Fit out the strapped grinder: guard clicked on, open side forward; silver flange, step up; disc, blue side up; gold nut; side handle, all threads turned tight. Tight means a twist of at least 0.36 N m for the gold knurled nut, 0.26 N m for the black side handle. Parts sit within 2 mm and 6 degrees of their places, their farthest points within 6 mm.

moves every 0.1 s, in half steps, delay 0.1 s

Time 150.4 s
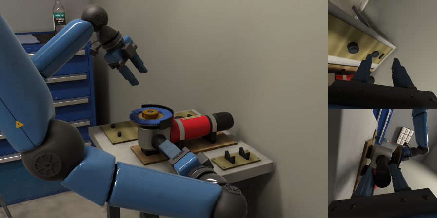C521 R505596430456500590447419474039e458564369 L484575512552582524544450575046e391570470

R500500500543500408500
R500500500543500408500
R500500500545500408500
R500500500545500408500
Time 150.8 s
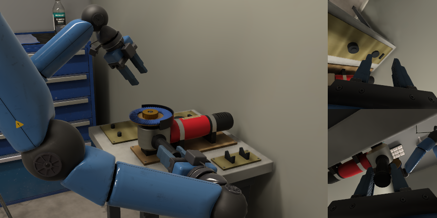C521 R506596430456500590411485457039e458564369 L484575512552582524544450575046e391570470

R500498500543500408500
R500498500543500408500
R498500500541500412500
R498500500532500430500
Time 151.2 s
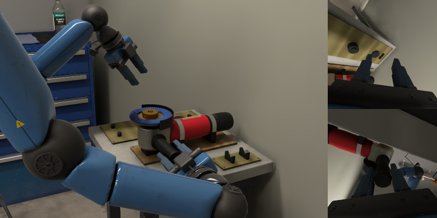C521 R506596430456500590428559465039e459564369 L484575512552582524544450575046e391570470

R500500500522500453500
R500500500511500477500
R500500500504500494500
hold
